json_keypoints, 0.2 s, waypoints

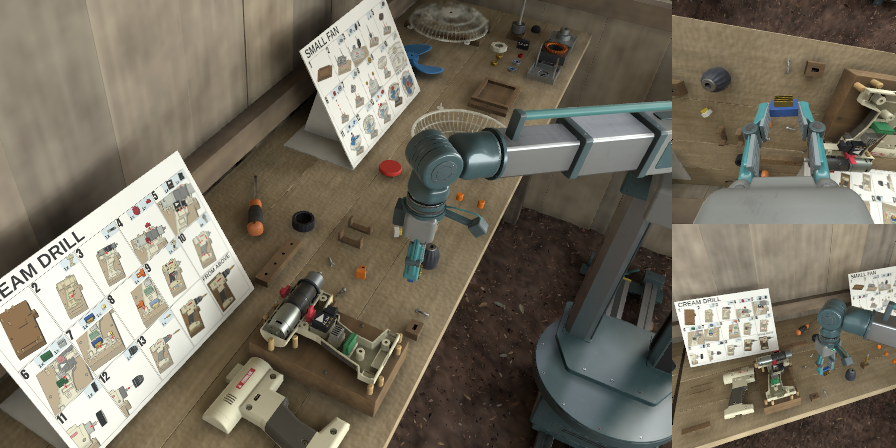R 563 -482 116, 0 0 -100, 98 18 0, 35. Base. Camera 1345 -275 920, -67 -31 -67, -46 89 5
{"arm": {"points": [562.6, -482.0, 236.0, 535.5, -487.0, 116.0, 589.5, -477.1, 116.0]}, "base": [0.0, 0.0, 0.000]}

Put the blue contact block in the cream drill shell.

{"arm": {"points": [639.8, -473.3, 245.0, 629.8, -474.4, 125.0, 649.6, -472.2, 125.0]}, "base": [0.1, 0.0, 0.000]}
